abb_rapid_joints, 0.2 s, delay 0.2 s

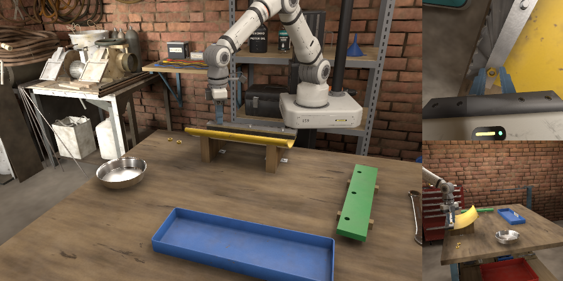R joints 45 34 87 0 59 34, 481 -415 101, 0 0 -100, 98 19 0, 25. Torso joints 421. Base. Camera 1567 -335 529, -90 -9 -43, -8 100 -4
MoveAbsJ [44.6,33.8,87.2,0.0,59.0,34.2], vmax, fine, tool0;
g_MoveTo 25.2;
Set_torso [421.2];
Set_base [0.0,0.0,0.0];

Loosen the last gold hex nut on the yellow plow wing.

MoveAbsJ [44.6,33.9,87.1,0.0,59.1,85.7], vmax, fine, tool0;
